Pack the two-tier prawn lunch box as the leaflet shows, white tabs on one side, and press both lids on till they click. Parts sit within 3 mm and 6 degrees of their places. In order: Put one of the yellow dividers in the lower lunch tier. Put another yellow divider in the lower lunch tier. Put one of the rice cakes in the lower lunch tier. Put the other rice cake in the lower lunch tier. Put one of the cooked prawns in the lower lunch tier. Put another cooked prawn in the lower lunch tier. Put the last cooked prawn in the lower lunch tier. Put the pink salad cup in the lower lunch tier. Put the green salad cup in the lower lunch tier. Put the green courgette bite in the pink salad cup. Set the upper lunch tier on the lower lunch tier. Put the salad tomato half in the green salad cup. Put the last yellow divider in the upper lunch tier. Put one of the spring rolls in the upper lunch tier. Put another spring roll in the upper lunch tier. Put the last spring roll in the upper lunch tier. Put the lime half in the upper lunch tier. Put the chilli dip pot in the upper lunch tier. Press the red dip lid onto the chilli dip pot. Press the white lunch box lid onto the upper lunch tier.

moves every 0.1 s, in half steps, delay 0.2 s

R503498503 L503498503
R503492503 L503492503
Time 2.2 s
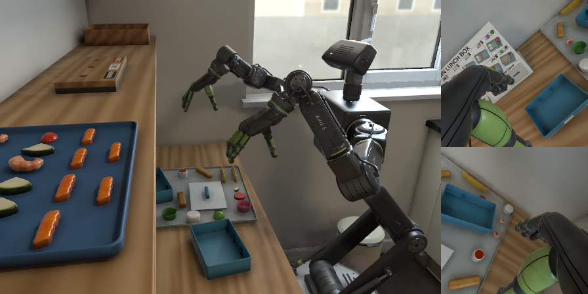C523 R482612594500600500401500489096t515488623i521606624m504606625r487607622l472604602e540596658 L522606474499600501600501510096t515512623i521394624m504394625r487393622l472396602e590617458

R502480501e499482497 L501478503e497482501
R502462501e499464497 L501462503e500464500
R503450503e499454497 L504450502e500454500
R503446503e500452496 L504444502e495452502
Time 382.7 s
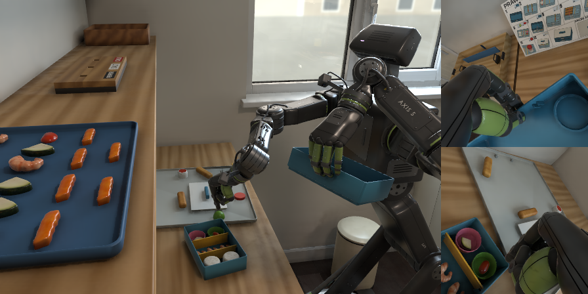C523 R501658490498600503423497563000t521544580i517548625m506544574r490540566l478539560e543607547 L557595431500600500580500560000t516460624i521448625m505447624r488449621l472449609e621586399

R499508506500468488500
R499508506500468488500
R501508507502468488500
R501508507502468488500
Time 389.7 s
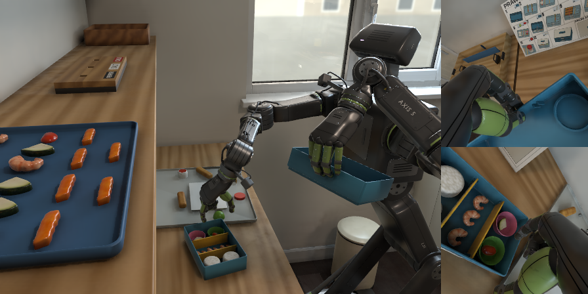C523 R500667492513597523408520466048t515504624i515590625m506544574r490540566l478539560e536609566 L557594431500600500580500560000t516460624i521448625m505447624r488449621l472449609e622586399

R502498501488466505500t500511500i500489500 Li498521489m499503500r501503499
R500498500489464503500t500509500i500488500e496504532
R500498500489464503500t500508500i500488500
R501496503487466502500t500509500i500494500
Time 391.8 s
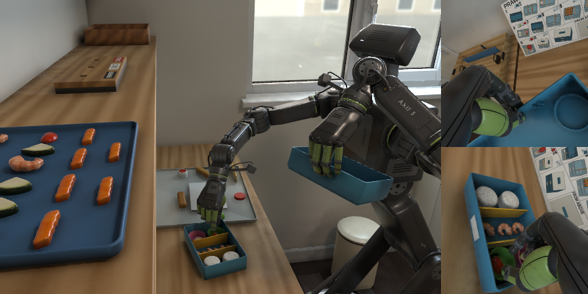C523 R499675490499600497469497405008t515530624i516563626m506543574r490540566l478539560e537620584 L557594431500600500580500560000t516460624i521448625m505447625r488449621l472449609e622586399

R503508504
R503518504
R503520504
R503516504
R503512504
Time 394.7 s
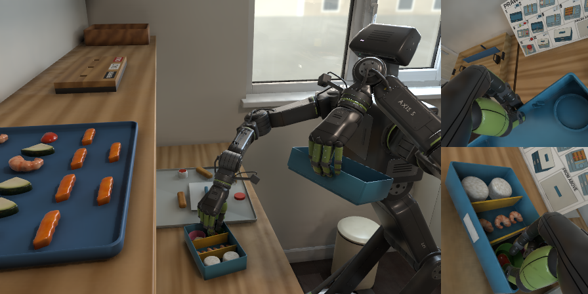C523 R498680491498600497447496415006t515532624i515562625m506543574r490540566l478539560e537623585 L557594431500600500580500560000t516460624i521448625m505447625r488449621l472449609e622586399

Rt501510498i501490497
R503496502i501492498m500500497r500500497l501500497
R503496502t501506498i501495498m500500497r500500497l501501497
Rt499493502i498508503m500500502r500500502l500500502
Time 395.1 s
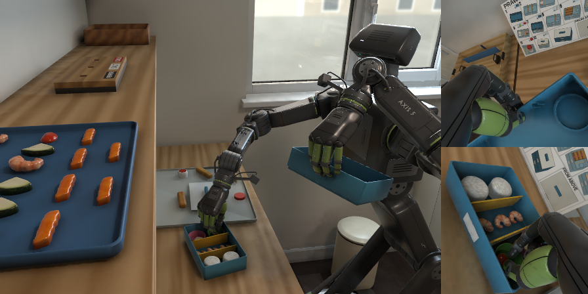C523 R498680491498600497447496415000t516539622i517554623m506543571r490540563l479539557e537623585 L557594431500600500580500560000t516460624i521448625m505447625r488449621l472449609e622586399

Rm500500502r500500502l500500502
Ri499507502l500499503
R501492503m500500502r500500502l500500502
R501470503i500501500
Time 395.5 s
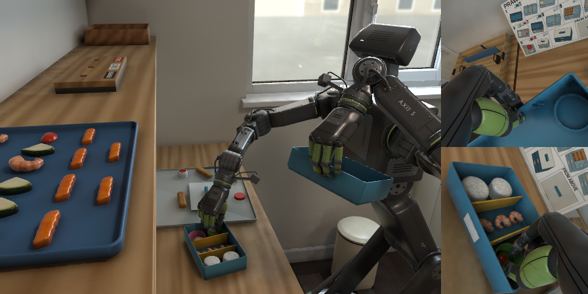C523 R499680491498600497447496415003t515534624i516560625m506544572r490540564l479539558e537623585 L557594431500600500580500560000t516460624i521448625m505447625r488449621l472449609e622586399

R503446502
R503436502e490464501
R503440502
R501462503
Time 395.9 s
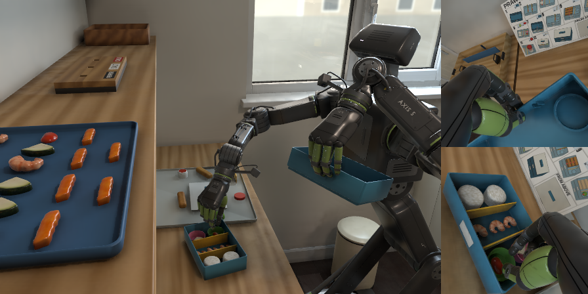C523 R499673491498600496447496415005t515533624i516561625m506544574r490540566l479539559e537621586 L557594431500600500580500560000t516460624i521448625m505447625r488449621l472449609e622586399

R501484503
hold
hold
R498496508500510500500
R495496513500518500500
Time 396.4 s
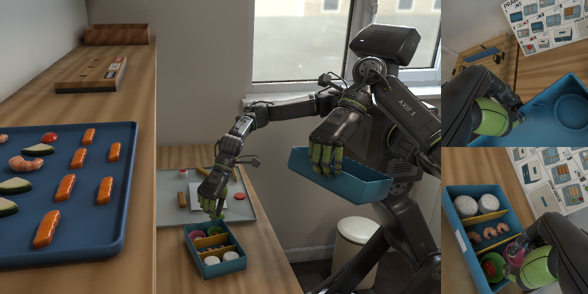C523 R499666491498600497447496415005t515533624i516561625m506544574r490540566l479539559e536616586 L557594431500600500580500560000t516460624i521448625m505447625r488449621l472449609e622586399

R495494518500526500500
R493494521503530499500
R491492520503532499500
R491492520500532500500
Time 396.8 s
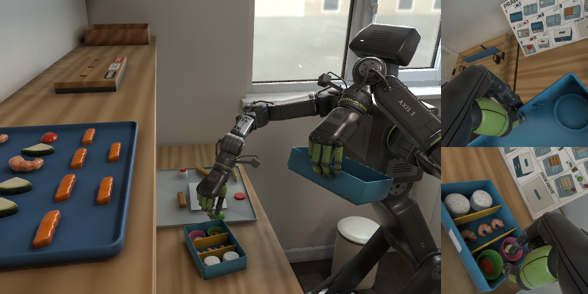C523 R497666493498600497437497422005t515533624i516561625m506544574r490540566l479539559e536616587 L557594431500600500580500560000t516460624i521448625m505447625r488449621l472449609e622586399

R491492520500532500500
R490492522501532498500
R490492522501532498500
R491492520501532498500
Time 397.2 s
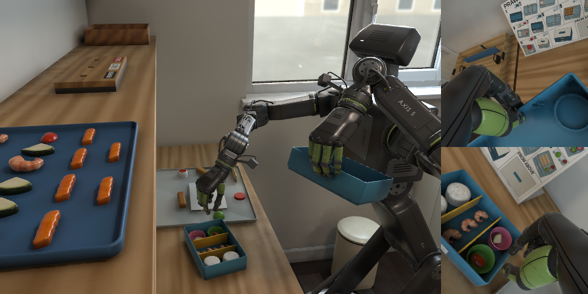C523 R495665498499600499418498442005t515533624i516561625m506544574r490540566l479539559e535615588 L557594431500600500580500560000t516460624i521448625m505447625r488449621l472449609e622586399

R492492518501528498500e498488492
R494494515501522498500e498490492
R499496511502512501500
hold
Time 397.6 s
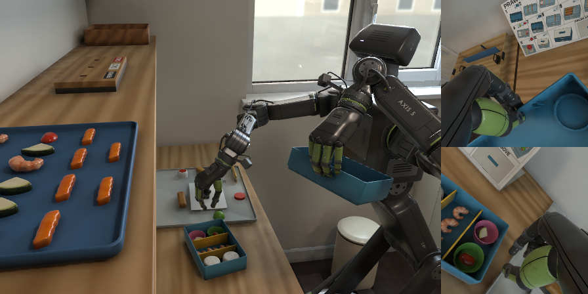C523 R493663501500600499408499460005t515533624i516561625m506544574r490540566l479539559e535614587 L557594431500600500580500560000t516460624i521448625m505447625r488449621l472449609e622586399

R503498504500500500500
hold
R503496506 Lt504468484i498520490m500504498r500502499
R510480524500504500500
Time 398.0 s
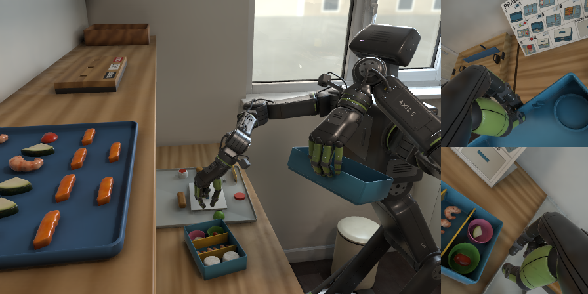C523 R492663502500600500406500465005t515533624i516561625m506544574r490540566l479539559e535614586 L557594431500600500580500560000t516460624i521448625m505447625r488449621l472449609e622587399

R517462547500508500500
R525448567500512500500
R529442578500514500500
R531438584500514500500
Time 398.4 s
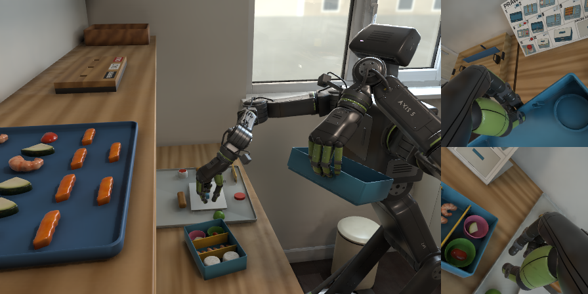C523 R494659507500600500405500468005t515533624i516561625m506544574r490540566l479539559e535612591 L557595431500600501580500560000t516460624i521448625m505447625r488449621l472449609e622587399

R532438582501514498500e513466562
R532438582501516498500e517464564
R530438581501516498500
R532438582501514498500
